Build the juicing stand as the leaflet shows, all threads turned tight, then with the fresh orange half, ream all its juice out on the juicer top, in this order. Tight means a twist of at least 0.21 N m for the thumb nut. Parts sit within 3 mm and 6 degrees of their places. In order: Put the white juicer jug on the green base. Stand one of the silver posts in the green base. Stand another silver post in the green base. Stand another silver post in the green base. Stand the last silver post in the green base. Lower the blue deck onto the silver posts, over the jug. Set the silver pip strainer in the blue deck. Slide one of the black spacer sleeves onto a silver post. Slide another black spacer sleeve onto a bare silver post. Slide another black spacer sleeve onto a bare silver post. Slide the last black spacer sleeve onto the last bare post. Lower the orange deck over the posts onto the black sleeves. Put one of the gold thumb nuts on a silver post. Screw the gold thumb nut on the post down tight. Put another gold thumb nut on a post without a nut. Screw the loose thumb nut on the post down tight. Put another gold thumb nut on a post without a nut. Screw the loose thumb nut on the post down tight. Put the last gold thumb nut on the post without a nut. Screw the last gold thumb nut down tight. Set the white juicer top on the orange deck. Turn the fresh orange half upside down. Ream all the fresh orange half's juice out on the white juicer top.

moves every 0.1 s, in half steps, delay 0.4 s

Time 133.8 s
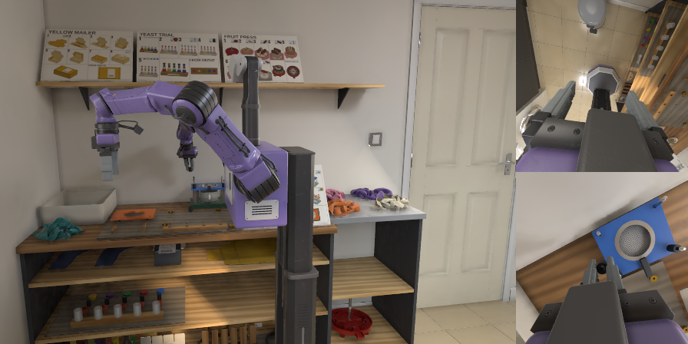C510 R404593780505594533599499489018e427521684 L386558541500600500482500598094e458503498

R497512503
hold
hold
hold
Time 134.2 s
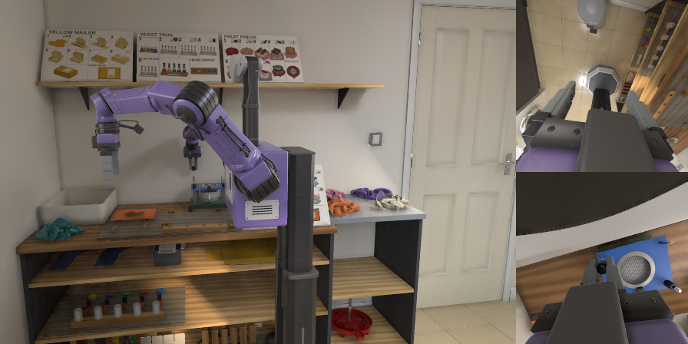C510 R406595797498594534600499508018e435531699 L386557541500600500482500598094e458503498

hold
hold
hold
hold
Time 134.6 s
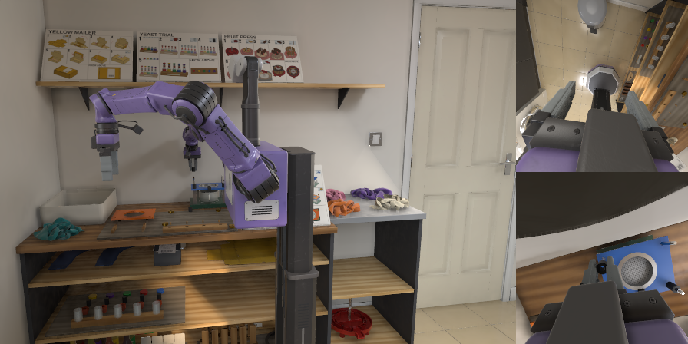C510 R406596797498594534600499508018e435532700 L386558541500600500482500598094e458503498

hold
R501514498
R499528497
R499538497
R499536497
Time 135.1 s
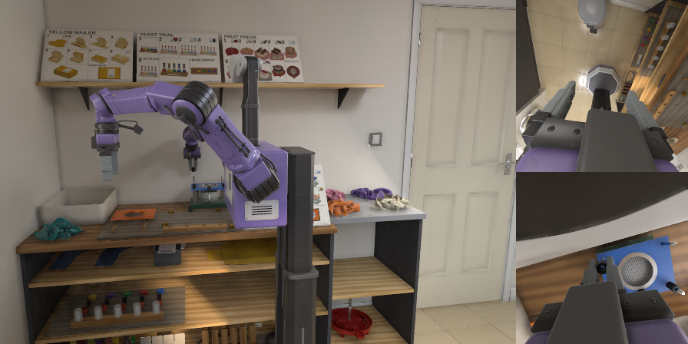C510 R406596797498594534600499508018e435532700 L386558541500600500482500598094e458503498

R501530498
R501524498
R500516500
hold
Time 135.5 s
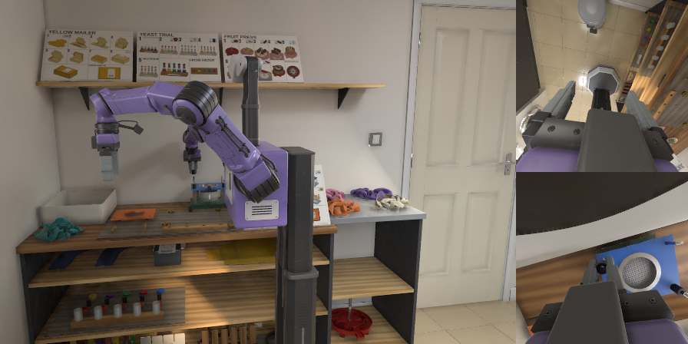C510 R406600797498594534600499508018e435533700 L386558541500600500482500598094e458503498

R500502500
hold
hold
hold
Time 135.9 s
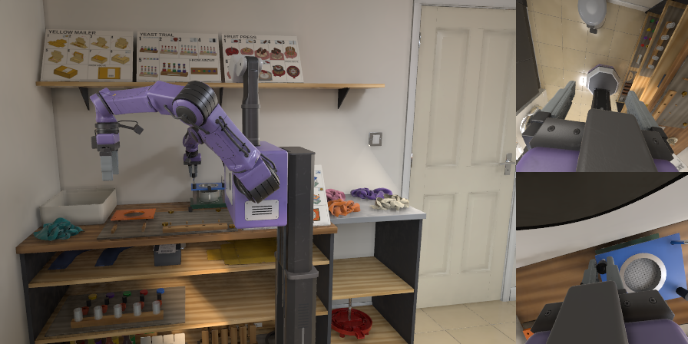C510 R406604797498594534600499508018e434535700 L386558541500600500482500598094e458503498

hold
R500512500
R500526500
R500538500
R501548498
R502556501
R499554508
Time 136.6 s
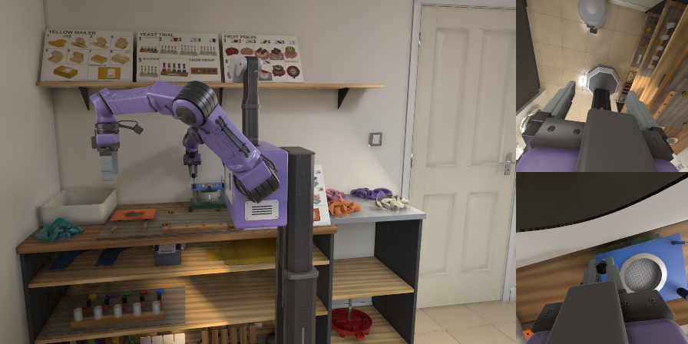C510 R406605797498594534600499508018e434535700 L386558541500600500482500598094e458503498

R498522506
R502502496
hold
hold
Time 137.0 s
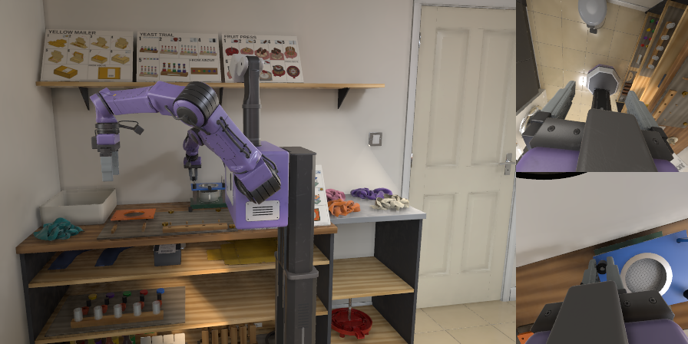C510 R406611796498594535600499508018e433538701 L386558540500600500482500598094e458503498

hold
hold
hold
R501498498499500502514
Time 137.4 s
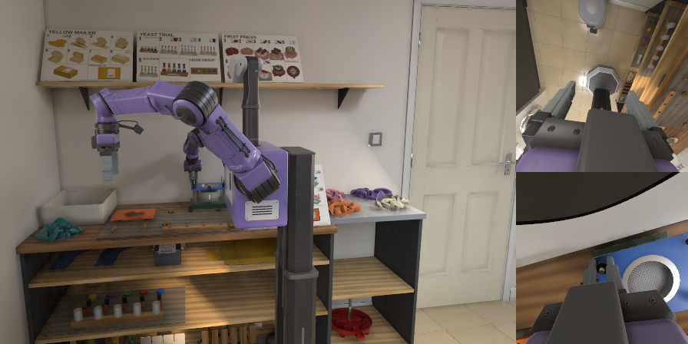C510 R406613796498594534600499508018e433539701 L386558541500600500482500598094e458503498

hold
hold
hold
hold
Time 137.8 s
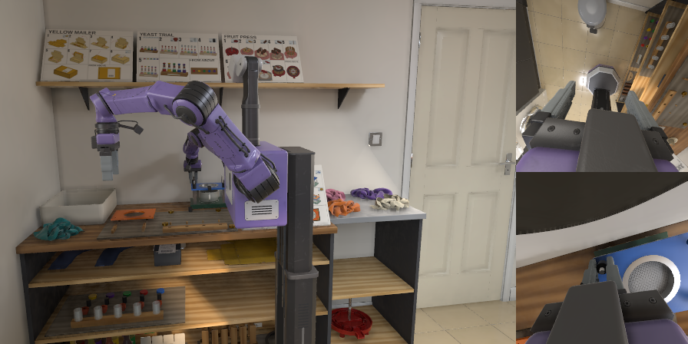C510 R406614797498594534600499508018e433539701 L386558541500600500482500598094e458503498

R500482500
R500458500
R500430489
R502412475
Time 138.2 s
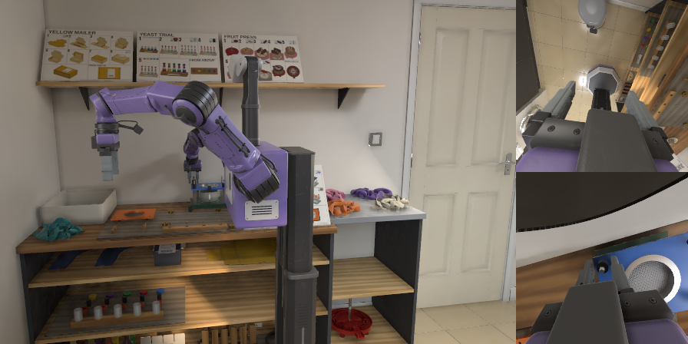C510 R406614797497594534600500508032e434539702 L386558541500600500482500598094e458503498

R503422445
R505452411e471408414
R509480385
R509494374
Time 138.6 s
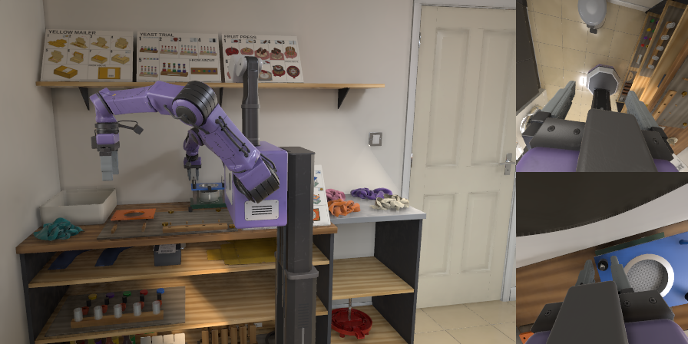C510 R406608796497594534600500508032e434536701 L386558541500600500482500598094e458503498

R510504372
R510514372
R510528376
R508544382
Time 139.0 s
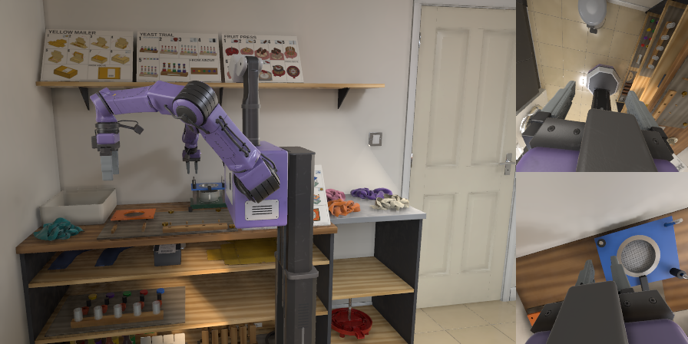C510 R406598783497594534600501508032e430520688 L386558541500600500482500598094e458503498

R507566395
R506588412500500500500
R505604437
R504610458
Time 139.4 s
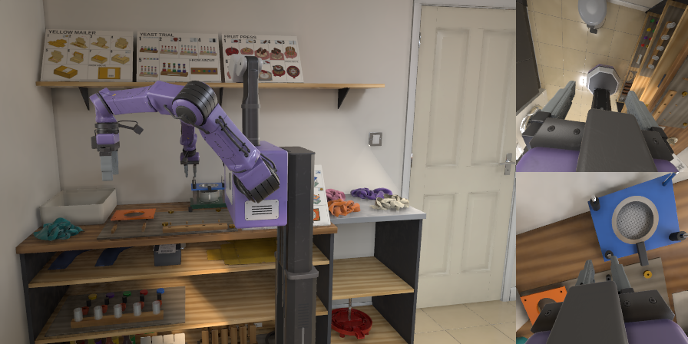C510 R408599764497594535600501508032e428509670 L386558541500600500482500598094e458503498

R503600477
R502578490
R502548496
R501522498
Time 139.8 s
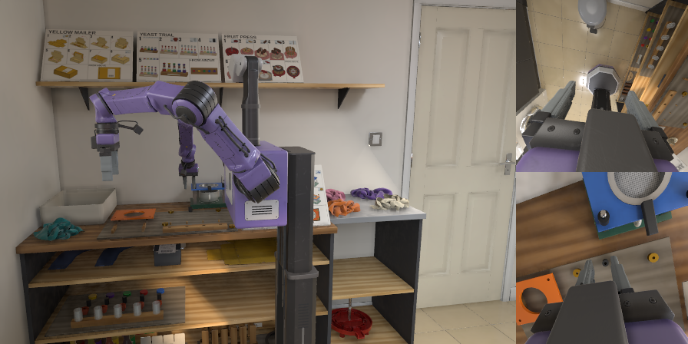C510 R409613745497594535600500508032e426508664 L386558541500600500482500598094e458503498

hold
hold
hold
hold
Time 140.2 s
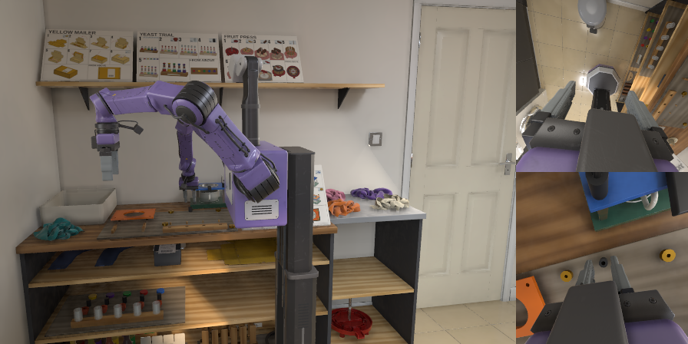C510 R409628742497594534600500508032e424513670 L386558541500600500482500598094e458503498

hold
hold
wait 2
R500502500
R500522500498500499500
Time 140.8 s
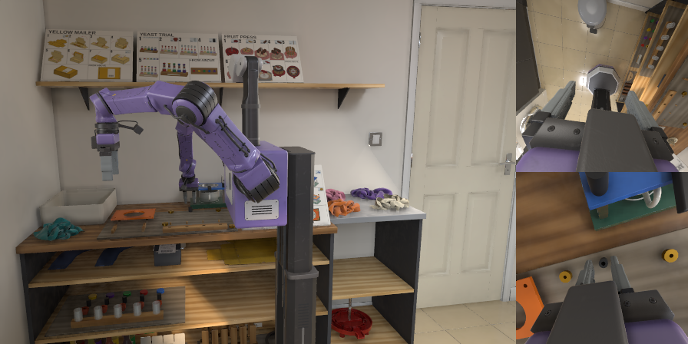C510 R409629742497594534600500508032e424514670 L386558541500600500482500598094e458503498

R500542500
R500554500
R500550500
R500532500
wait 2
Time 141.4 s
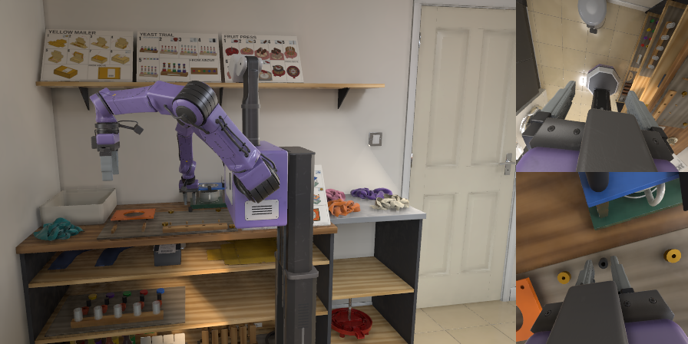C510 R409632742497594534600500508032e423515672 L386558541500600500482500598094e458503498

hold
hold
R500500500500500500467
hold
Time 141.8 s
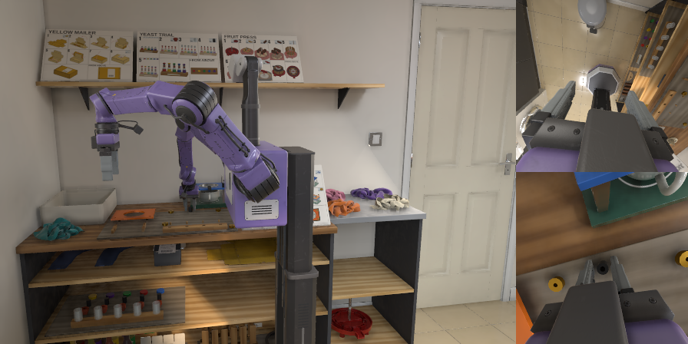C510 R409639742497594534600500508032e422519676 L386558541500600500482500598094e458503498

R500500500
hold
R500496500
R500478500
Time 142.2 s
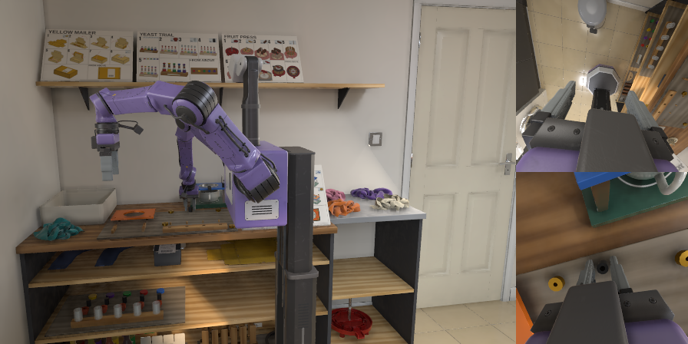C510 R409639742497594534600500508018e422519676 L386558541500600500482500598094e458503498

R500452500e503476471
R502422501e508460454
R503400503e512454444
R508388512
R514386523
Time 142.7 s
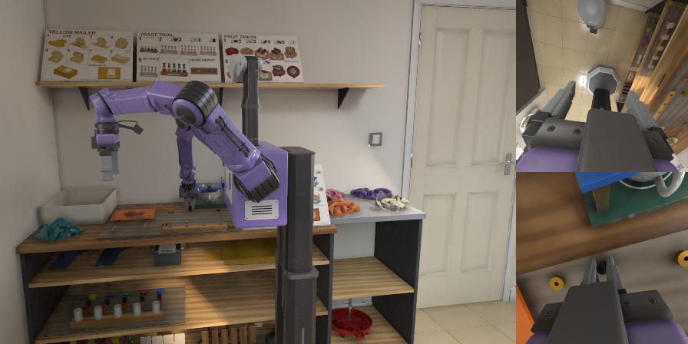C510 R409637742497594534600500508018e422519675 L386558541500600500482500598094e458503498

R523392538
R530400552
R539414568
R547428580
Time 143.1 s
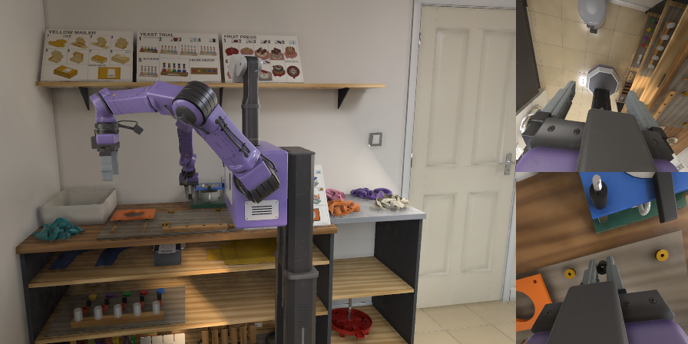C510 R410620743497594534600500508018e425511667 L386558541500600500482500598094e458503498

R553446591
R557458597
R558470600
R560476601
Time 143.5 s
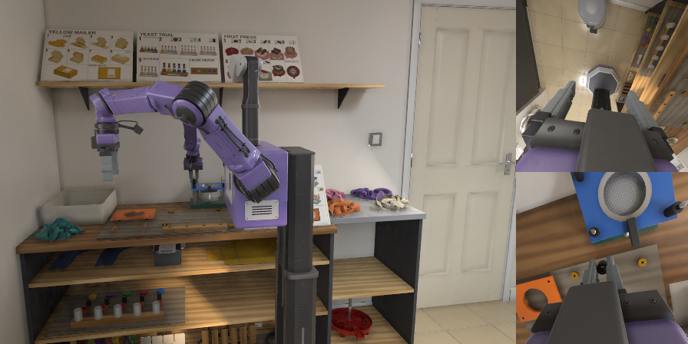C510 R415602753497594534600500508018e430505665 L386558541500600500482500598094e458503498

R560482601
R562486602
R561488603
R561490603e533552577
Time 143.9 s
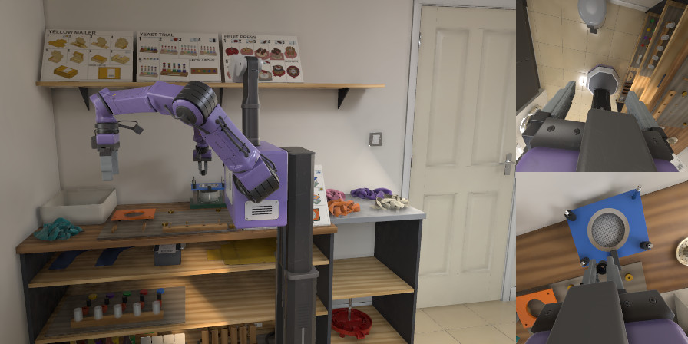C510 R424596768497594533600500508018e436505676 L386558541500600500482500598094e458503498

R558492600e526564574
R553498591e526568567
R538514566e516560550
R521528537e502544531
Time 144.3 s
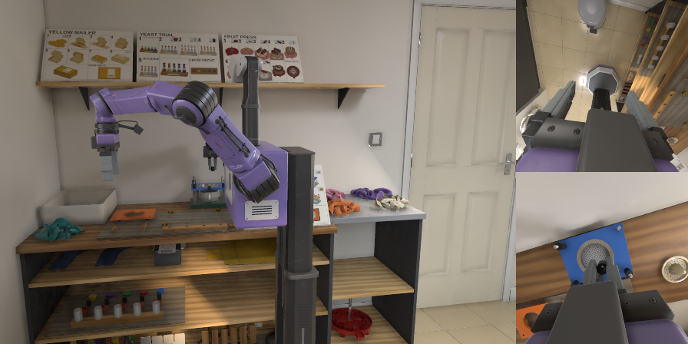C510 R436592788497594533600500508018e443510690 L386558541500600500482500598094e458503498

R507524514
hold
hold
R501500498
